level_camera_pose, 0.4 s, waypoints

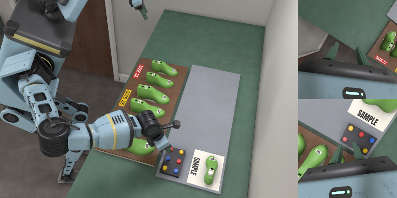R 69 1016 658, 35 92 15, 40 0 -92, 32. L -19 910 1444, 42 91 2, 4 0 -100, 53. Base. Camera 1099, 0 74 67, 100 0 0
R517754415535592515540500408032 L495728611542591502504500400053 B500500500

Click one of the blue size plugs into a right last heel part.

R520757409531593517546500411032
